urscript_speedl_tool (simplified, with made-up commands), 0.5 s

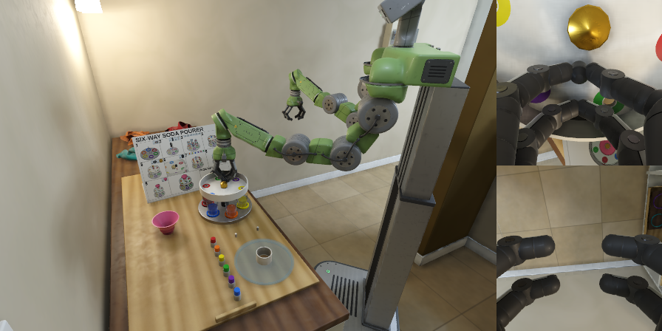R 273 527 1618, 0 100 0, -95 0 -32, 34, tips 19 -25 130, 18 25 130, -18 24 130, -18 -25 130. L -105 585 1018, -1 100 -3, -100 -1 -4, 7, tips 19 11 144, 18 -12 144, -18 -5 145, -18 4 146. Base. Camera 719, -1 46 89, 100 1 0

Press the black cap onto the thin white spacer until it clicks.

right: speedl(in_tool([0.001, -0.001, -0.001, 0.00, 0.00, 0.00]), a=5)
right: rq_move(186)
right: set_thumb([0.000, 0.000, 0.000])
right: set_index([0.000, 0.000, 0.000])
right: set_middle([0.000, 0.000, 0.000])
right: set_ring([0.000, 0.000, 0.000])
left: speedl(in_tool([0.001, -0.001, -0.015, 0.00, 0.00, 0.00]), a=5)
left: rq_move(255)
left: set_thumb([0.000, 0.008, 0.008])
left: set_index([0.000, -0.008, 0.013])
left: set_middle([0.000, -0.007, 0.014])
left: set_ring([0.000, 0.008, 0.015])
set_base([0.000, 0.000, 0.000])
